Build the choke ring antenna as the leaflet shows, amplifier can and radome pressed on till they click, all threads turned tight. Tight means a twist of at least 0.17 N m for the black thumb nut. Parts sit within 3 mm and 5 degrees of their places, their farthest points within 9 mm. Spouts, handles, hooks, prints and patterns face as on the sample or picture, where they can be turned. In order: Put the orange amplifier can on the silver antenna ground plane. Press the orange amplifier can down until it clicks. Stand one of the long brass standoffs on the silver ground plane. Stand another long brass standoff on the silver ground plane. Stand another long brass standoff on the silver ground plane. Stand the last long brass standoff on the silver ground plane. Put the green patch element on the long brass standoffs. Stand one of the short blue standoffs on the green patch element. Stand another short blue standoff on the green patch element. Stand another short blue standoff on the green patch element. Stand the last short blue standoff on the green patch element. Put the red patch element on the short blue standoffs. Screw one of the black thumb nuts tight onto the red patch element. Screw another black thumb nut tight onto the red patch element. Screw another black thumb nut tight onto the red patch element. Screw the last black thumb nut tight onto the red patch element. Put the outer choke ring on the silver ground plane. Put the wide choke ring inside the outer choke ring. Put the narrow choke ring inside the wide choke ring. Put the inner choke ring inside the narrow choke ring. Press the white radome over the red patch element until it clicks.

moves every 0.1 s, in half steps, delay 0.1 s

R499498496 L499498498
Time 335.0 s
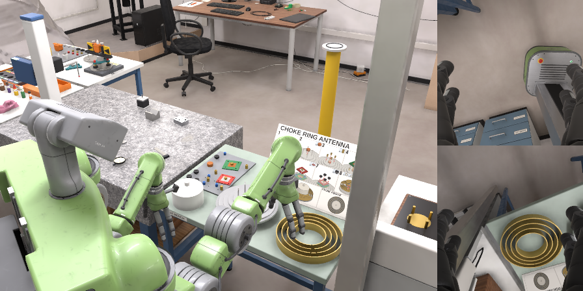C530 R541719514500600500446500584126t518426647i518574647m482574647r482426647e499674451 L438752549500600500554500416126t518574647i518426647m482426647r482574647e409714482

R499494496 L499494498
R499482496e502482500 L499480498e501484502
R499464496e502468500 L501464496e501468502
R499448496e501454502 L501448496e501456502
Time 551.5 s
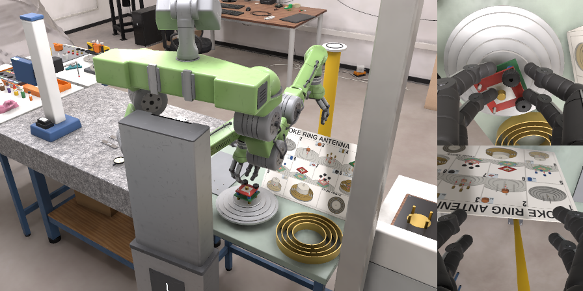C530 R586697646500600500412500547100t518442646i518558647m482558647r482442647e549657582 L518748614500600500579500561031t518524647i518476646m482477646r482524647e450710588

L493498503500378500500
L495498503500378500500
L495498503500378500500
L495498503500376500500
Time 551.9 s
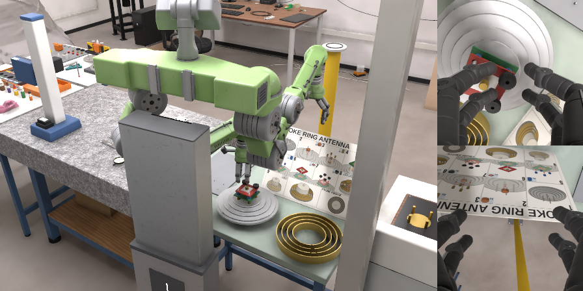C530 R586697646500600500412500547100t518442646i518558647m482558647r482442647e549657582 L517748615500600500506500600031t518524647i518476646m482477646r482524647e448705587

L493500503500376500500
L493500503500378500500
L493498503500378500500
L495498503500378500500e498484500
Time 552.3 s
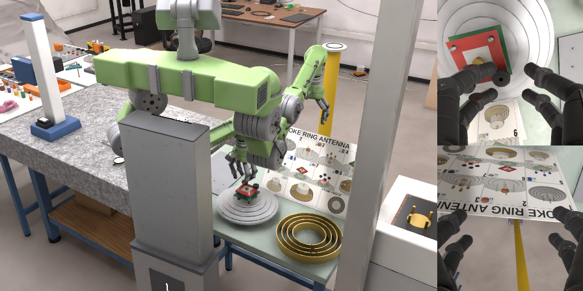C530 R586697646500600500412500547100t518442646i518558647m482558647r482442647e549657582 L516748616500600500435500576031t518524647i518476646m482477646r482524647e446700587

L495500503500378500500e500498500
L496502501500378500500
L496502501500378500500e500502500
L496504501502384500500
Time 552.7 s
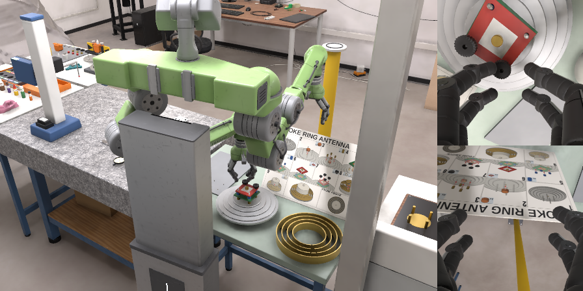C530 R586697646500600500412500547100t518442646i518558647m482558647r482442647e549657582 L516749617500600500401500489031t518524647i518476646m482477646r482524647e446697587

Re501500502 L498506501502398500500e500504500
L498512500500436500500
L499520498
L497516497500496500500
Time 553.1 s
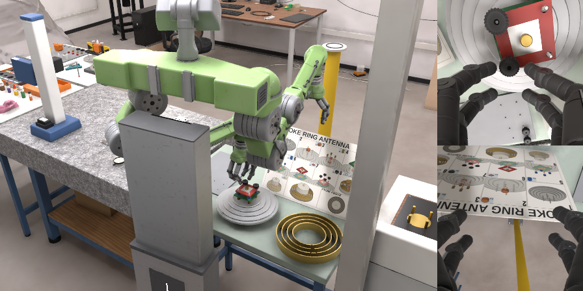C530 R586697646500600500412500547100t518442646i518558647m482558647r482442647e549657582 L516750617500600500423500436031t518524647i518476646m482477646r482524647e445698587

hold
hold
L498498500
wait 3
L498498500
hold
hold
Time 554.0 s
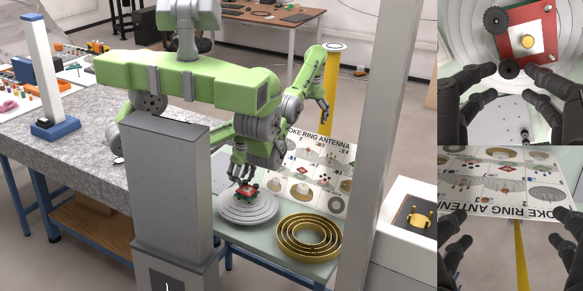C530 R586697646500600500412500547100t518442646i518558647m482558647r482442647e549657582 L515752617500600500424500435031t518524647i518476646m482477646r482524647e445699587

hold
Lt500495500i500504500m500504500r500495500
hold
Lt500495500i500504500m500504500r500495500
Lt500495500i500504500m500504500r500495500
Lt500495500i500499500m500504500r500495500
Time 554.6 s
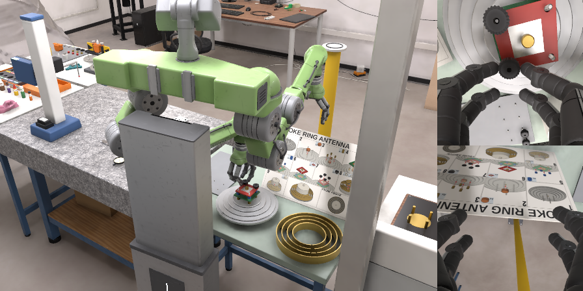C530 R586697646500600500412500547100t518442646i518558647m482558647r482442647e549657582 L515752617500600500424500435023t518519647i518479647m482480646r482519647e445699587

Lt500499500i500499500m500504500r500495500
Lt500501499m500504500r500495500
Lm500504500r500495500
Lm500504500r500495500
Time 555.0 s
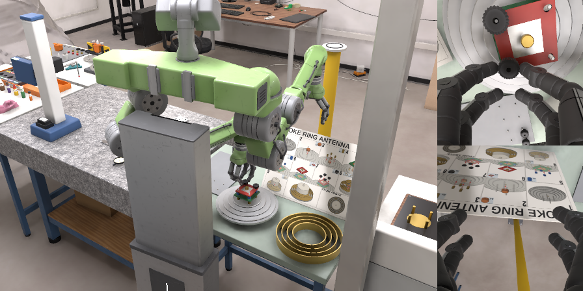C530 R586697646500600500412500547100t518442646i518558647m482558647r482442647e549657582 L515752617500600500424500435023t518517647i518478647m482484646r482514647e445699587

Lm500504500r500495500
Lt500501500m500504500r500495500
Lm500504500r500495500
Lm500504500r500496500
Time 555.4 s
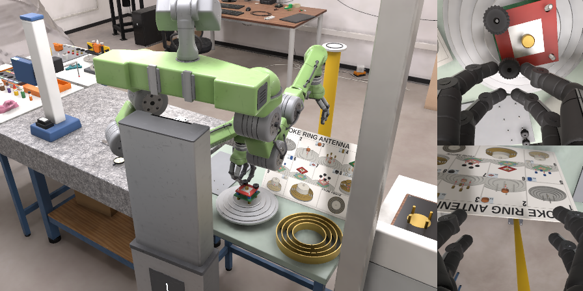C530 R586697646500600500412500547100t518442646i518558647m482558647r482442647e549657582 L515752617500600500424500435024t518518646i518478647m482488646r482509647e445699587

Lm500504500
Lm500505500
Lt500493498i500511497m500510496r500489495
Lt500479491i500531486m500529482r500469481
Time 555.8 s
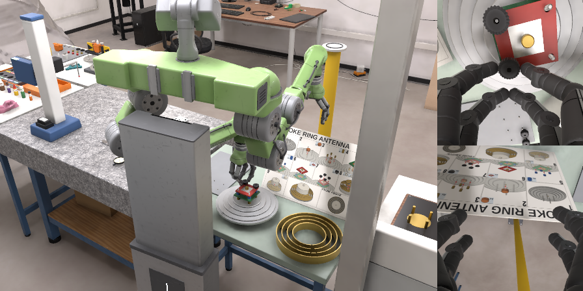C530 R586697646500600500412500547100t518442646i518558647m482558647r482442647e549657582 L515752617500600500424500435025t518519646i518478647m482492647r482506647e445699587

Lt500500501i500499500m500503499r500498499
Lt500488495i500520492m500521489r500479488
Lt500475487i500537479m500538473r500463472
Lt500465478i500549466m500547458r500453457
Li500548466
L500498500500516498500m500546459r500453457
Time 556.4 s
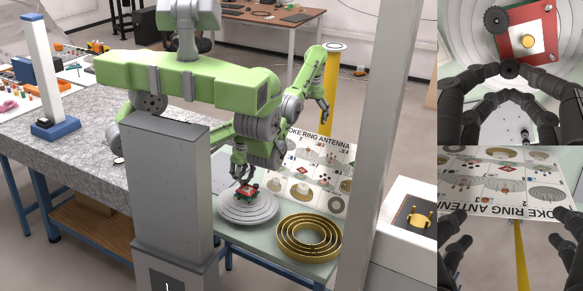C530 R586697646500600500412500547100t518442646i518558647m482558647r482442647e549657582 L515752617499600500424500435017t518515645i518482646m482495646r482504646e445699587

L505498503500544498500
L509498504500564500500
L509496504500572500500
L510498502500574500500
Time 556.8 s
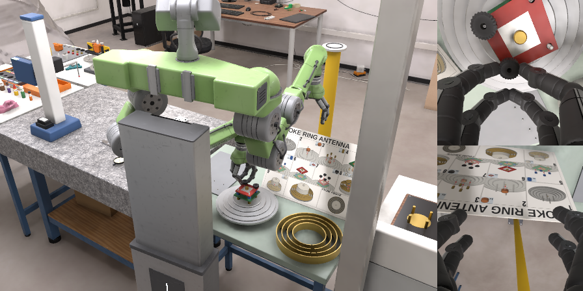C530 R585697646500600500412500547100t518442646i518558647m482558647r482442647e549657582 L516752618500600500410500457017t519515645i518482646m482495646r482504646e446700587

L510498500500574500500
L511496496500574500500
L511498496500574500500
L510498494500576500500
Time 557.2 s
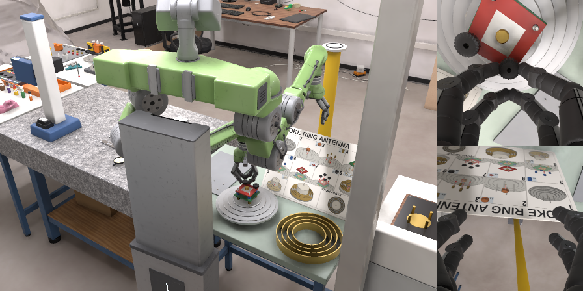C530 R586697646500600500412500547100t518442646i518558647m482558647r482442647e549657582 L519752619500600500401500513017t519515645i518482646m482495646r482504646e449702588

Re501498502 L510496492500576500500e513516505
L509498490500574500500
L507498489500574500500
L504498491498560500500
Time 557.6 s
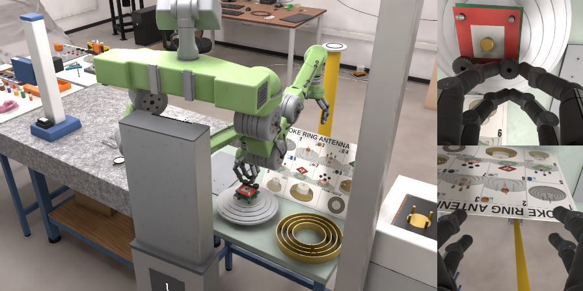C530 R586697646500600500412500547100t518442646i518558647m482558647r482442647e548656582 L521752618500600501417500556017t519515645i518482646m482495646r482504646e451705589

L502498492498532500500
L497498495500510500500
L497498495
hold
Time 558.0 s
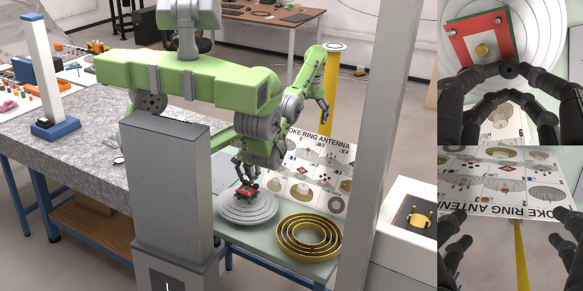C530 R586697646500600500412500547100t518442646i518558647m482558647r482442647e548657582 L522752617500600500435500576017t520515645i518482646m482495646r482504646e452706589

L499498498500500500500
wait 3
L497498497t499479489i501533483m500532479r500467478
L497498495t500496499i500506499m500506498r500493498
Lt500501500i500499500m500499500r500501500
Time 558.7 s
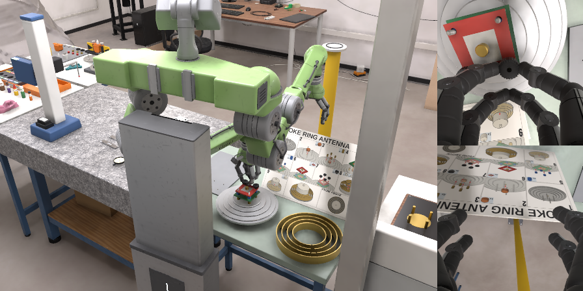C530 R586697646500600500412500547100t518442646i518558647m482558647r482442647e549657582 L522752617501600500435500576017t520515645i518482646m482495646r482504646e452706589

L495496495t500501500m500498500r500502500
L494484499t500501499i500498499m500498499r500503499
L493470504t500501499i500498499m500498499r500503499
L477470521500498500500t499507500i500493500m500490500r500510500
